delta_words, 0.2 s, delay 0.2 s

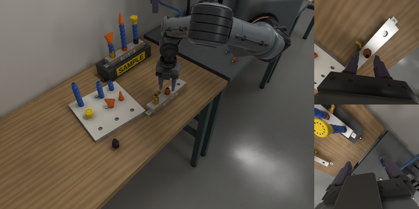R -20 547 1165, 0 100 0, -11 0 99, 94. L 38 725 762, 0 100 0, 98 0 -20, 44. Base. Camera 804, -1 74 67, 100 1 0

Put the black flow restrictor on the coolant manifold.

R right 0 L left 51 up 32 near 64 ccw 33 B500500500
